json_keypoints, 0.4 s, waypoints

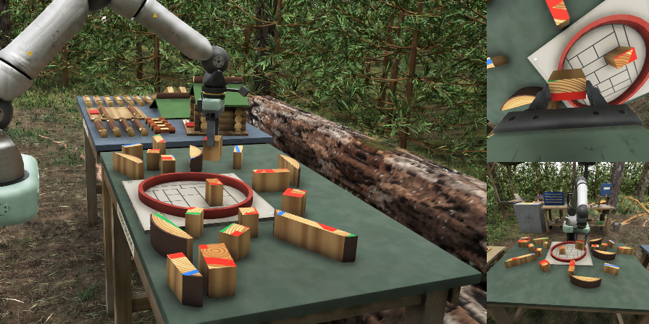R 613 79 149, 0 0 -100, -45 -89 0, 66. Base. Camera 170 -1289 497, 35 89 -28, 93 -36 4
{"arm": {"points": [613.0, 79.4, 268.6, 632.9, 117.5, 148.6, 593.8, 41.0, 148.6]}, "base": [0.0, 0.0, 0.000]}

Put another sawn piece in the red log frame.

{"arm": {"points": [616.7, -58.9, 258.8, 617.0, -21.4, 138.6, 616.7, -97.4, 139.0]}}
